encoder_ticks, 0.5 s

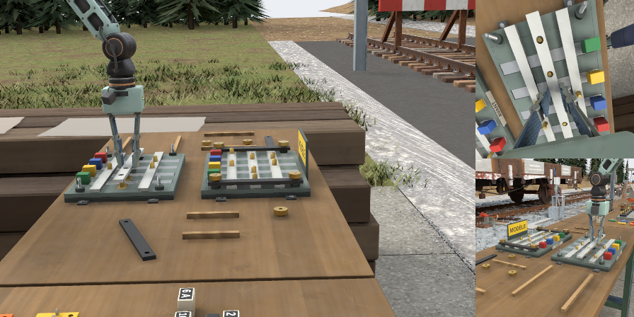R joints -60 45 -40 116 49 36 78, 417 195 62, 1 -1 -100, -100 1 -1, 23. Torso joints 438. Base. Camera 667 -1386 439, 2 97 -24, 100 -2 -2
1364,2562,1590,3371,2602,2463,2931,23,438,0,0,2048

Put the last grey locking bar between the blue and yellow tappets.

1379,2572,1608,3371,2619,2448,2915,14,438,0,0,2048
